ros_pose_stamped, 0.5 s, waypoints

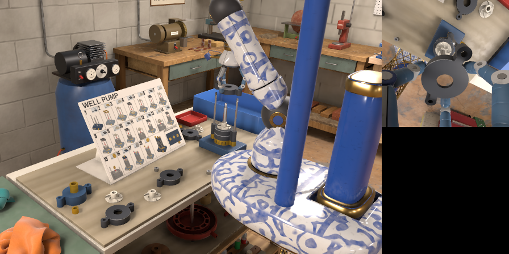R 417 -236 284, 0 0 -100, 0 -100 0, 67, tips 0 -43 146, 35 20 146, -36 21 146. Base. Camera -420 961 737, 60 -70 -40, -75 -66 4
pose: {position: {x: 0.4174, y: -0.2359, z: 0.2837}, orientation: {x: -1.000, y: -0.001, z: 0.001, w: 0.002}}
gripper: {position: 0.0674}
thumb: {thumb_x: 0.0000, thumb_y: -0.0425, thumb_z: 0.1461}
index: {index_x: 0.0353, index_y: 0.0204, index_z: 0.1457}
middle: {middle_x: -0.0362, middle_y: 0.0210, middle_z: 0.1462}
base: {forward: 0.0000, left: 0.0000, turn_left: 0.000}

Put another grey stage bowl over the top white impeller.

pose: {position: {x: 0.4172, y: -0.2285, z: 0.2729}, orientation: {x: -1.000, y: 0.000, z: 0.001, w: 0.002}}
gripper: {position: 0.0529}
thumb: {thumb_x: 0.0000, thumb_y: -0.0276, thumb_z: 0.1425}
index: {index_x: 0.0180, index_y: 0.0103, index_z: 0.1407}
middle: {middle_x: -0.0177, middle_y: 0.0084, middle_z: 0.1410}
base: {forward: -0.0001, left: 0.0002, turn_left: 0.000}
